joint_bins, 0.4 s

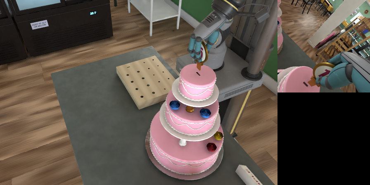R joints 60 -9 104 76 -18 76 48, 370 291 1186, 0 0 -100, 100 -2 0, 0, tips 12 34 104, 19 46 105, 5 45 106. Torso joints 501. Base. Camera 733 697 1571, -29 -65 -70, -91 42 -2

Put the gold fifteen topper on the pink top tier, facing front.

99 141 120 141 97 121 145 0 128 128 128 128 128 128 128 128 128 128 128 128 128
